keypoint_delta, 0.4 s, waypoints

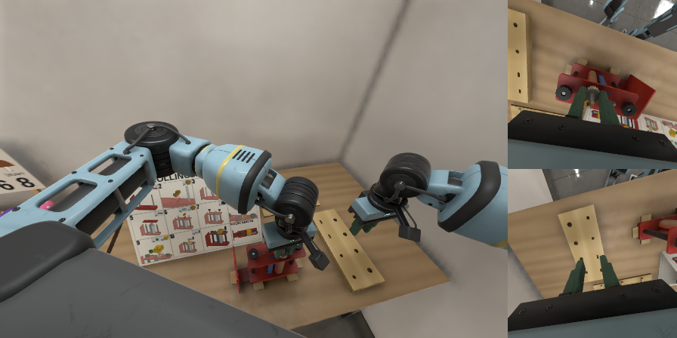R 297 436 248, -1 100 1, -98 -1 -21, 28. L 78 458 197, 0 100 0, -96 -1 -27, 24. Base. Camera 617, 0 65 76, 100 0 0

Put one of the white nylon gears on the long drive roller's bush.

R500500500 L500501500489500497511500503 B500500500
